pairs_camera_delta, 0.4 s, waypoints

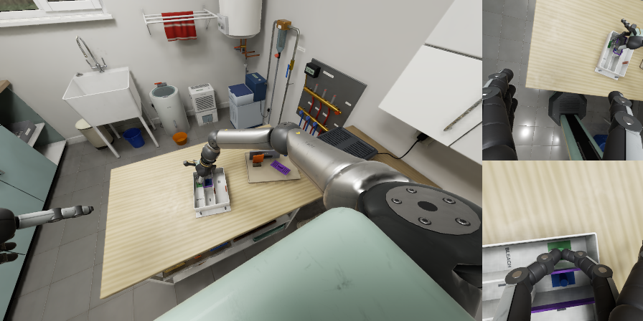R -228 95 871, -42 57 70, -17 -81 56, 0, tips 0 -10 145, 23 102 130, 0 5 145, -23 102 130. L -414 144 347, -7 30 95, 88 -43 21, 126, tips 0 76 145, 23 -74 147, 0 -74 147, -23 -74 147. Base. Head -28 50. Camera 784, 0 -64 -77

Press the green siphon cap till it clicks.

R: position x=+1 y=+15 z=+15 rotation rx=-0.3 ry=+0.5 rz=-0.5 thumb thumb_x=+0 thumb_y=+29 thumb_z=-17 index index_x=+0 index_y=-10 index_z=+8 middle middle_x=+0 middle_y=-40 middle_z=-29 ring ring_x=+0 ring_y=-10 ring_z=+8 | L: position x=-1 y=-1 z=+2 rotation rx=-0.2 ry=+0.1 rz=-0.1 | base forward=+0 left=+0 turn_left=+0.0
